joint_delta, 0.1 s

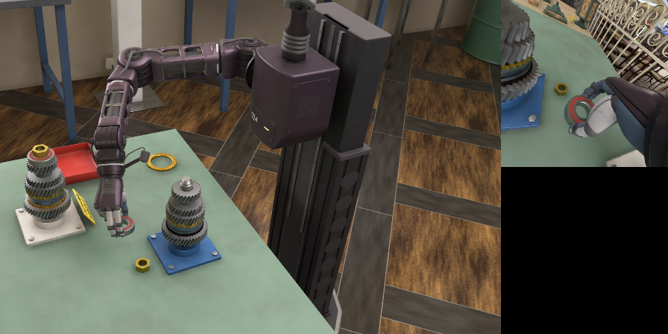R joints 85 25 -103 86 97 -35 3, 520 51 71, -16 15 -98, 56 83 3, 52, tips 12 8 105, 20 72 105, 6 73 105, -9 36 47, -18 35 42. Torso joints 589. Base. Camera 846 1045 992, -46 -68 -58, -86 50 10

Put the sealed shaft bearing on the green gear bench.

R460488489451503531459485t503539489i498479497m500480496r500500500l500500500 T499 B500500500
